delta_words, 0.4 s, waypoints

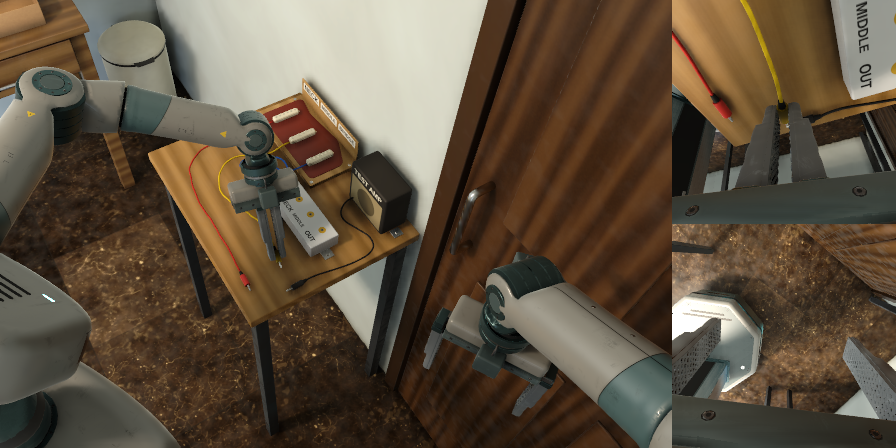R 235 861 343, 0 100 0, 87 0 -49, 128. L -76 1083 701, 16 90 -41, 94 0 35, 10. Base. Camera 1135, 3 81 58, 100 -4 0

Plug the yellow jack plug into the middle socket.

R right 1 down 1 tipaway 0 L right 24 up 38 away 23 tipaway 27 cw 16 tipleft 6 close 10 B500500500
